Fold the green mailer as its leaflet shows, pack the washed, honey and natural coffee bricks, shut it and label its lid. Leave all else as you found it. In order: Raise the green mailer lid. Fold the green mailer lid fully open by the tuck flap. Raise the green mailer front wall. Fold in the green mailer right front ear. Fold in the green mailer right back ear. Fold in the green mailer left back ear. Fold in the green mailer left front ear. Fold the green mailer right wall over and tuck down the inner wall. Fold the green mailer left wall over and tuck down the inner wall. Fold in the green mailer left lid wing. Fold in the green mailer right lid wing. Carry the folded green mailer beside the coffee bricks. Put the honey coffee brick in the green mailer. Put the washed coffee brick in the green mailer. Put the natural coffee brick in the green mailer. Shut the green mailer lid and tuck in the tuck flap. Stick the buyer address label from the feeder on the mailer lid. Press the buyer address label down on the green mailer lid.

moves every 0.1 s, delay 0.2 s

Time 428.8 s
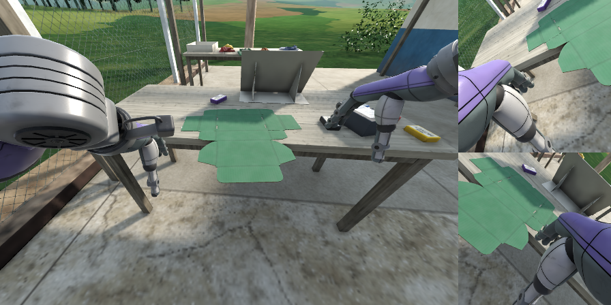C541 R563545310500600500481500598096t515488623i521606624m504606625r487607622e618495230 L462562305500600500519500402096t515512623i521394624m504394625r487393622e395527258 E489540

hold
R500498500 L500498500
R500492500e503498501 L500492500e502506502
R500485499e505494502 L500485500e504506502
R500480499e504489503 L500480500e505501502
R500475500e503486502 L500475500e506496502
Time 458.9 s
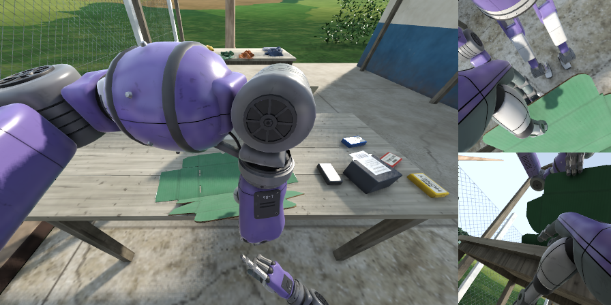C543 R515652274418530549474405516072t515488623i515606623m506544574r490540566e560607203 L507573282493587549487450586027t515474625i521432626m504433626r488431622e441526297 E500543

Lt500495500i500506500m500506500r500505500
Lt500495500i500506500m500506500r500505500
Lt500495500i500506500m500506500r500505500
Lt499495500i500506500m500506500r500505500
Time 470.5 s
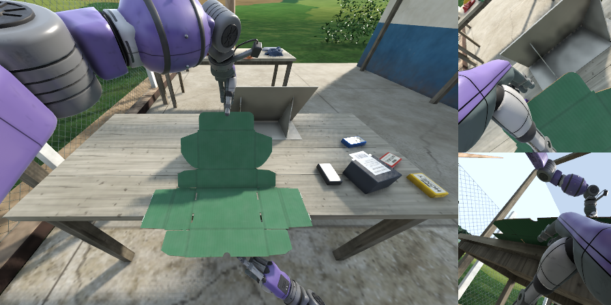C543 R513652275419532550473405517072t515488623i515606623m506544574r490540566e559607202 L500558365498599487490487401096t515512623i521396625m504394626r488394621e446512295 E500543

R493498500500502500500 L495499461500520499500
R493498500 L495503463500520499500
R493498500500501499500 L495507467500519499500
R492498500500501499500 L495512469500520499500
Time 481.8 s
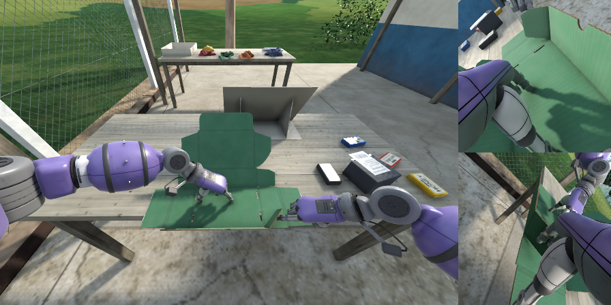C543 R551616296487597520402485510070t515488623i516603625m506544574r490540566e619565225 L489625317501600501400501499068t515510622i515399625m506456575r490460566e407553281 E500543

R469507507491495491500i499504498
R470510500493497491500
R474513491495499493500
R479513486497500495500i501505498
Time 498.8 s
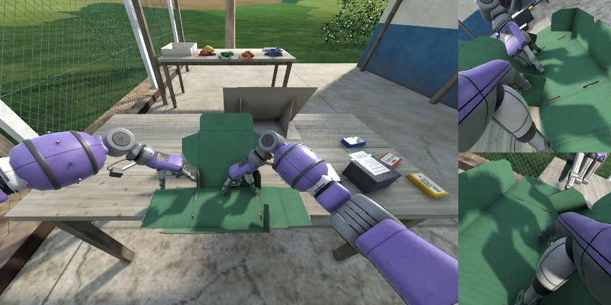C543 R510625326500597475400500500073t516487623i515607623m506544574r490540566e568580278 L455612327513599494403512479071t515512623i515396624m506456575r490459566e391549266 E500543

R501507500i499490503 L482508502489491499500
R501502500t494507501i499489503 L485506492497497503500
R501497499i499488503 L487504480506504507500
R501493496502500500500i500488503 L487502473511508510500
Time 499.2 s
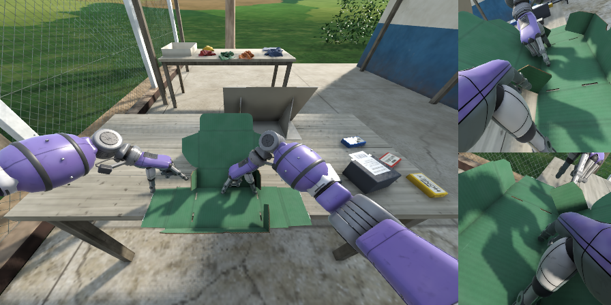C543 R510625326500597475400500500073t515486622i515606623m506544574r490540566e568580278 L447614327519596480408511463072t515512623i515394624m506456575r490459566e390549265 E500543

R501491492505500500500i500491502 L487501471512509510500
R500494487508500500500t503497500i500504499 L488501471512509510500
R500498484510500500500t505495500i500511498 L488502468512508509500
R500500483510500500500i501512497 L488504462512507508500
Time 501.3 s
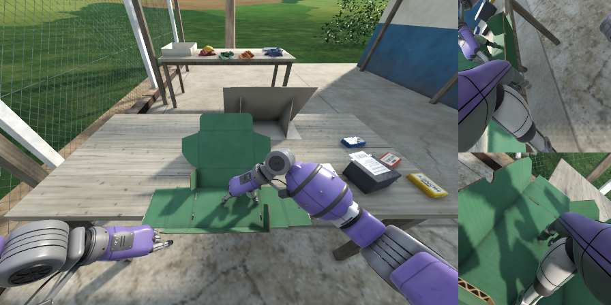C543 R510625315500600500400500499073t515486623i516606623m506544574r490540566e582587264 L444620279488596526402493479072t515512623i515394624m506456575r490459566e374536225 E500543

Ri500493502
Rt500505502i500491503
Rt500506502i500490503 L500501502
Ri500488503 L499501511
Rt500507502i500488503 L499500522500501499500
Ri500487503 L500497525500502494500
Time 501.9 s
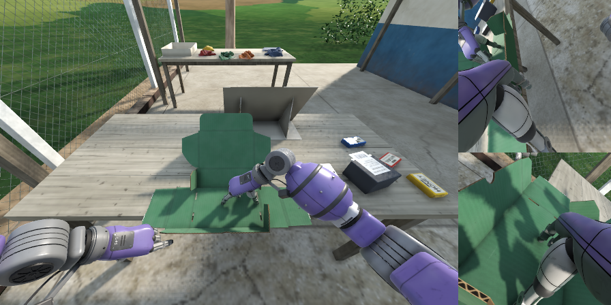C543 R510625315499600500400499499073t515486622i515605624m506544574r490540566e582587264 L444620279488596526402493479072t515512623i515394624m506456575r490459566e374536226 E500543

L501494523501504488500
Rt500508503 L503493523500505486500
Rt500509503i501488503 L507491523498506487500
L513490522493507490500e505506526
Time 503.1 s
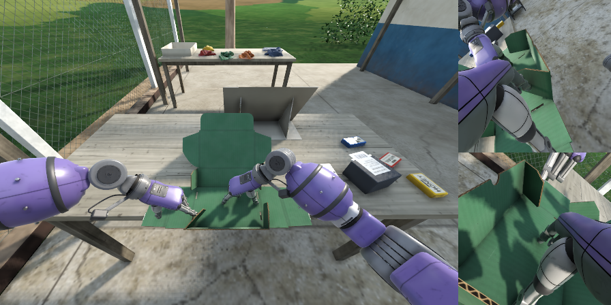C543 R510625315499600500400499500072t515486622i515603624m506544574r490540566e582587264 L462617300506600500400506499071t515512623i514397624m506457575r490459566e384545256 E500543

Rt500511503 L506505495
Rt499512503 Li502496499
hold
L492495506501500498500i502500500
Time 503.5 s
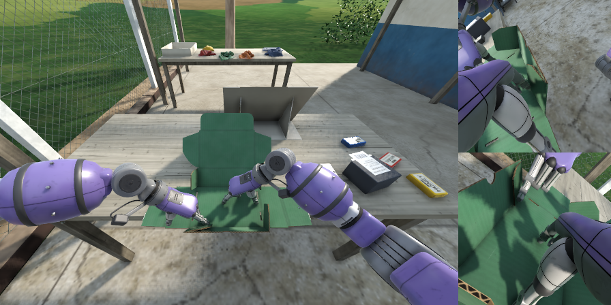C543 R510625315499600500400499500072t515487623i515603624m506544574r490540566e582587264 L469621296500600497400500500073t515512623i514392623m506457575r490459566e388547262 E500543

L482488513502500496500e491493488
L473485511504499493500i501501500e485490477
L467485504507497491500i500499500e480490464
L468491495509495492500i499499500e480491458
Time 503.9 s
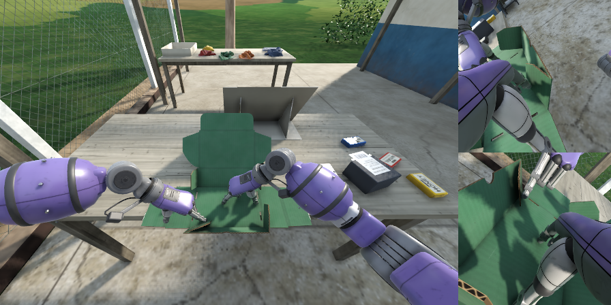C543 R510625315499600500400499500071t515487623i515603624m506544574r490540566e582587264 L465619298502600498400502500072t515512623i516394624m506456575r490459566e386546259 E500543

L472498490511493494500
L477503487513492497500
L480506486512491500500
L483495498504495502500
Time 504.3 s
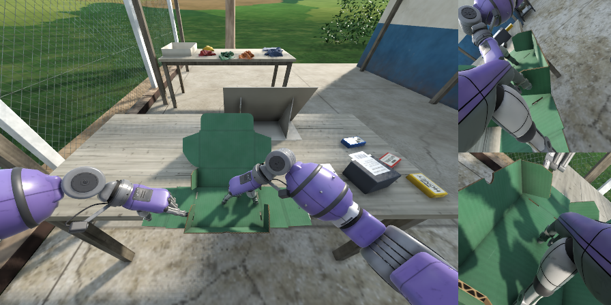C543 R510625316499600500400499500070t515488623i515603625m506544574r490540566e582587264 L453615298513598512401514494072t515512623i515395624m506456575r490459566e378542243 E500543

L485477517491501504500
L488469527483502503500
Rt500510503 L492470528481500501500
Rt500509502 L497478523483496497500
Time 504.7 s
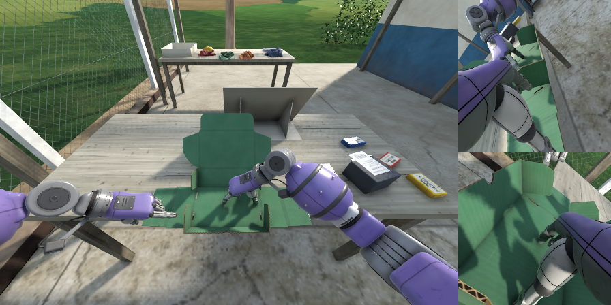C543 R510625316499600501400499500070t515488623i515603625m506544574r490540566e582587264 L445612297510598518402512488071t515512623i515396624m506456575r490459566e376538235 E500543

L501487518485493493500
L504493513486490491500
Rt500508502 L506497511486489490500
Rt500507502 L507499510487489490500
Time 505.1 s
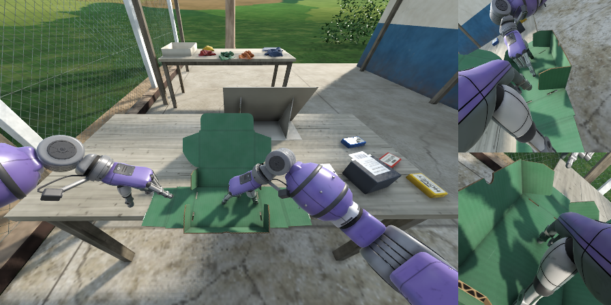C543 R510625316499600500400499500070t515488623i515603625m506544574r490540566e582587264 L443602306514599493403513481071t515512623i515396624m506456575r490459566e378539245 E500543

Rt500506501 L507500509488488490500
L506500509489488490500e502503504
L507500508489488489500e502503504
Rt499506501 L507501509488488489500
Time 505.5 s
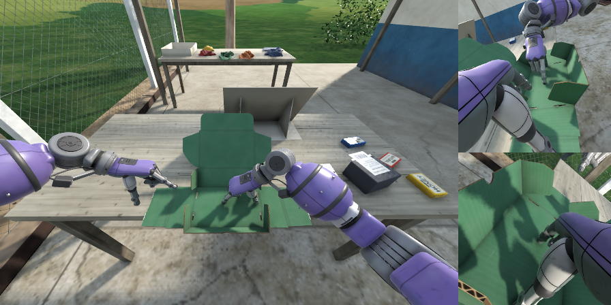C543 R510625316499600500400499500071t515487623i515602625m506544574r490540566e582587264 L446601309531593478410521461071t515512623i515396624m506456575r490459566e380542249 E500543

Rt499505501 L506501509488488490500
L507501508488489490500
L507500508489489490500
L507501508489488490500e502514498
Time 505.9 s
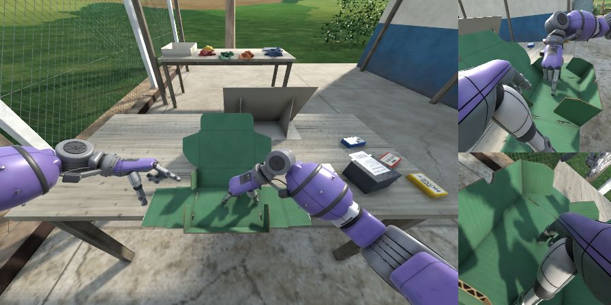C543 R510625316499600500400499500070t515488623i515603625m506544574r490540566e582587264 L450600312549582470422525443071t515512623i515396624m506456575r490459566e381544251 E500543

L507501507488488489500e502517495
L507501507488488489500e502517495
L507501508488488490500e502516495
L507502507488488490500e502516494
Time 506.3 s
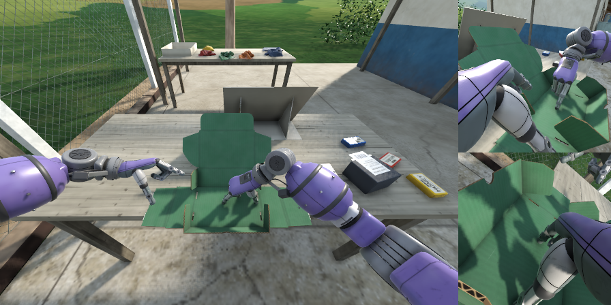C543 R510625316499600500400499500070t515488623i515602625m506544574r490540566e582587264 L454600315566567467437525426071t515512623i515396624m506456575r490459566e382549251 E500543

L507501507488488489500e503517493
Rt500504501 L508501506489489489500e503517492
L508501506489489490500e503517491
L508501507488488490500e503517490
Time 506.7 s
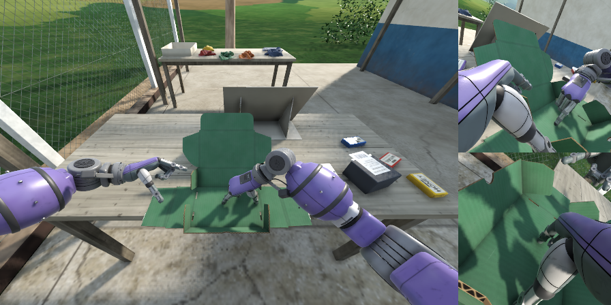C543 R510625316499600500400499500070t515488623i515602625m506544574r490540566e582587264 L457599318581550469455519413071t515512623i515396624m506456575r490459566e383556248 E500543

L507501507488488490500e504517490
L508502506488488489500e505517489
L508501506488488489500e505517489
L509501506488488489500e506518489
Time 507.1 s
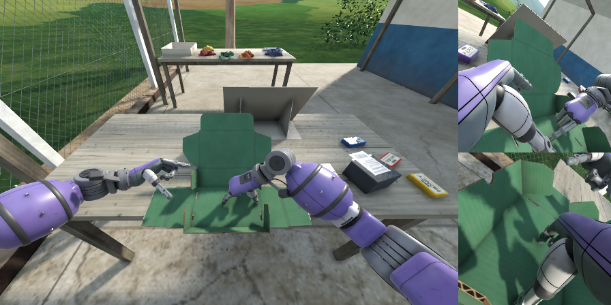C543 R510625315499600500400499500070t515487622i515602625m506544574r490540566e582587264 L461598321592533476473508404071t515512623i515396624m506456575r490459566e385563244 E500543

L509501506488488490500e506518488
Rt500505501 L508501506488488490500e507517489
L508501505488489490500e507516489
L506500504492492493500e505511492
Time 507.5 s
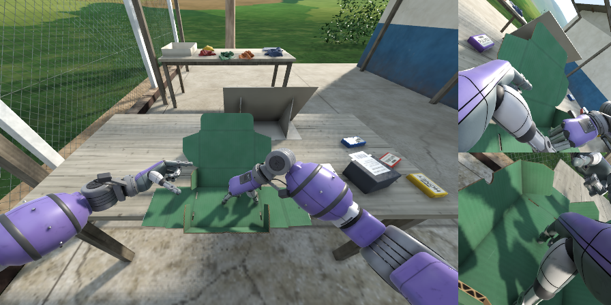C543 R510625316499600500400499500070t515487622i515602625m506544574r490540566e582587264 L465598324598515489490494401071t515512623i515396624m506456575r490459566e387571240 E500543

hold
hold
L500501501500500500500
hold
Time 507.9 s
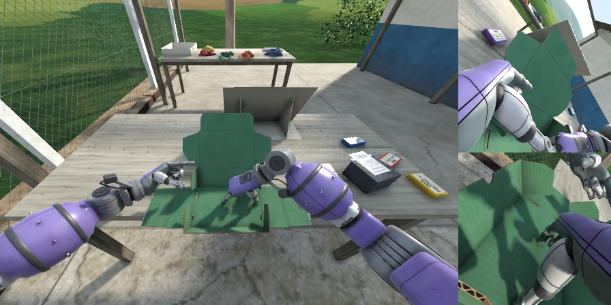C543 R510625316499600500400499500070t515488623i515602625m506544574r490540566e582587264 L467598326600504500500482402071t515512623i515396624m506456575r490459566e389575236 E500543

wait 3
L501502500
L509510500
L517518500e516522499
Re502499499 L514520501e518523497
L505516500498500500500e512515496
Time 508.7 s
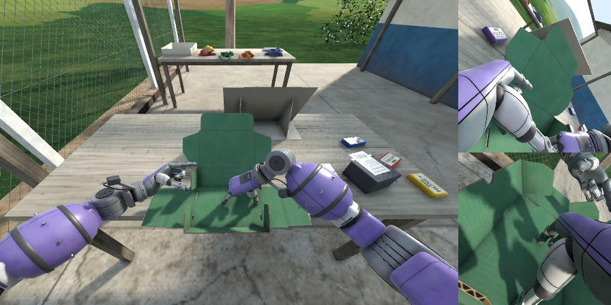C543 R510625316499600500400499500070t515488623i515602625m506544574r490540566e582587264 L470600326600504500500482402071t515512623i515396624m506456575r490459566e390576237 E500543

L500509495e506508492
L500505489e501504488
L500503484500500500500e497500486
L500503482i497498499
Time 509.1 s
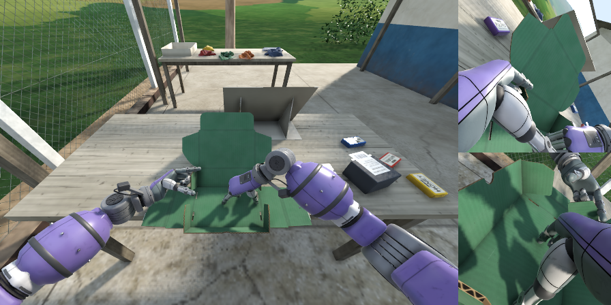C543 R510625316499600501400499500070t515488623i516602625m506544574r490540566e582586264 L472605324600504500500481402071t515512623i517396624m506456575r490459566e396584235 E500543

L500503483i496497499
L500504484498500500500
L500505485i495498499
L500505486500500499500
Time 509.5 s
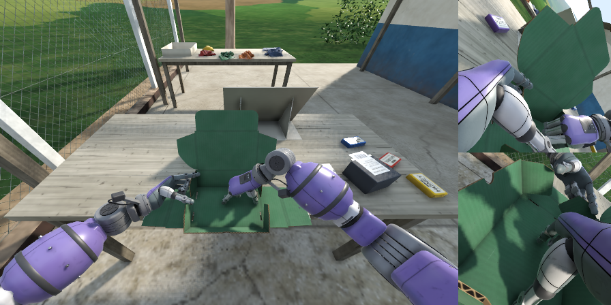C543 R510625316499600501400499500070t515488623i515602625m506544574r490540566e582586264 L472606317600504500500482402072t515512623i517395624m506456575r490459566e394584229 E500543

L501506488503500499500i495497498e508510484
L501507490505501500500e512514484
hold
Ri501489502 L500504499501500500500
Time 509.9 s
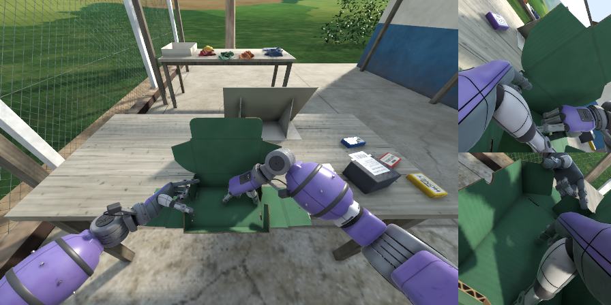C543 R510625316499600501400499500070t515488623i515602625m506544574r490540566e582586264 L472607312600503500500486401072t515512623i515395624m506456575r490459566e395585222 E500543

L500503500m500500499
Lt496500500
Lt495500500
Lt494500499
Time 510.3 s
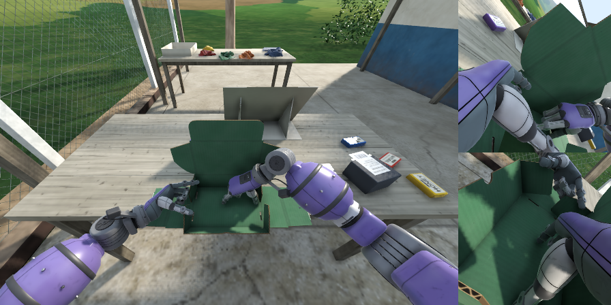C543 R510625316499600501400499500070t515488623i515602624m506544574r490540566e582586264 L472607311600504500500488401072t519512623i514394623m506456574r490459566e397587220 E500543

L500504501500500500500t496495501i500511502
L500505502502500500500t496490501i500517502
L500506503503500500500t496485501i500517502
L500506503504500500500t495486500i500513500
Rt501504501 L500506503505500500500t493489500i500505500
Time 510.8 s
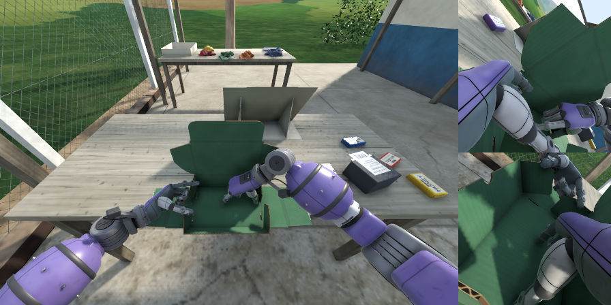C543 R510625316499600501400499500070t515488623i515602624m506544574r490540566e582586264 L472608311600504499500489401063t520508624i515403625m506456574r490459566e398588220 E500543

L501506502505500500500i500504500
L501507502505500500500t491494500i499504500
L501508502506500500500t491497500i500505500r500500499
L500508502506500500500t490493499i500509499m500500497r500500497
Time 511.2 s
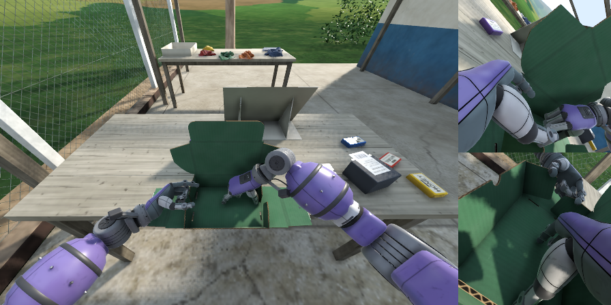C543 R510625316499600501400499499070t515488623i515602624m506544574r490540566e582586264 L472609312600504500500495400041t525491625i516415625m506456574r490459566e401591220 E500543

L500508502505500500500t490492499i500511499
L501508503505500500500t490495499i500507499m500500497r500500497
L501508502505500500500t490501500i499501500m500500497r500500497
L501508502505500500500t491507501i499496501m500500497
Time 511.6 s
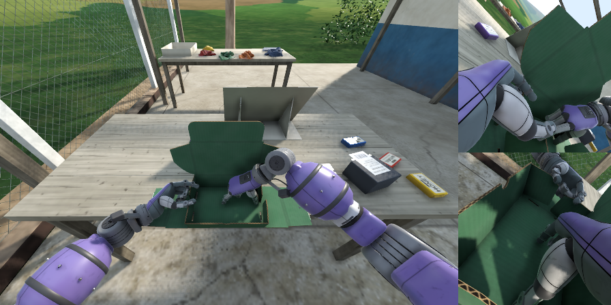C543 R509625316499600501400499499070t515488623i515602624m506544574r490540566e582586264 L472610313600504500500502400024t526479624i516424625m506456572r490459564e405594220 E500543

L500508502505500500500t491509501i499494501m500500497r500500497
L500508502t491510501m500500499r500499499
Lt492509501i498495500m500500501
L499506501500500500500t492510501i498495500m500500502r500500502
